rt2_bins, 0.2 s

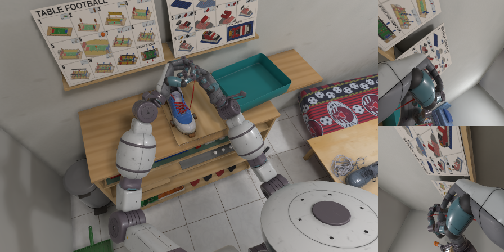R 798 -17 1141, -20 58 79, 98 17 13, 7, tips 24 39 133, 26 77 135, 9 54 93. L 788 0 1194, -23 -96 19, -97 19 -17, 0, tips 24 -49 133, 28 -65 136, 9 -56 78. Base. Camera 176 271 1826, 51 -20 -84, -37 -93 0

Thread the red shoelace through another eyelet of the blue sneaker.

0 128 128 128 128 128 128 240 128 128 128 128 128 128 128 128 128 128 128 128 128 128 128 255 128 128 128 128 128 128 128 128 128 128 128 128
